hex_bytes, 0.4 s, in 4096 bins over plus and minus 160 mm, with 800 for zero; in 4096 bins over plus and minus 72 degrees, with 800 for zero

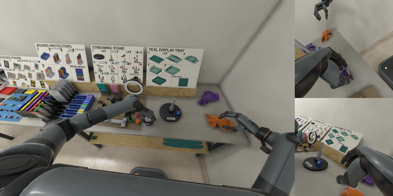R 441 526 259, -46 81 37, -19 -49 85, 36, tips 17 20 124, 26 73 125, 6 73 125, -15 73 121. L 6 662 325, 3 99 -14, -99 5 12, 27, tips 17 -25 123, 25 -68 125, 6 -68 125, -14 -43 56. Head 6 50. Camera 709, 0 77 64, 100 0 0

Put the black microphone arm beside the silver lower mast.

8008008008008008009FB8008008008008008008008008008008008007E69365F27EF7BA80886980084D8008087AC8018007A680180281485B800800
